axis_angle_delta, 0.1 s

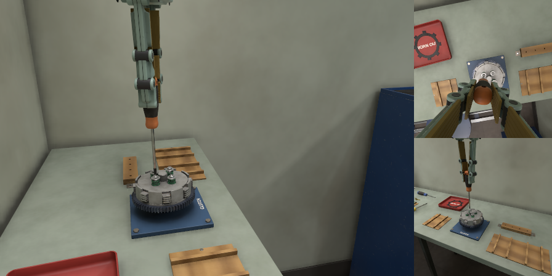R 800 11 276, 0 1 -100, 36 -93 0, 31. Base. Camera 429 524 395, 42 -85 -32, -90 -44 0

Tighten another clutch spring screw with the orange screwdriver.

position: -0.1 0.0 0.1; rotation: -0.01 -0.01 1.00 20.8; gripper: 2.1
base: 0.0 0.0 0.0
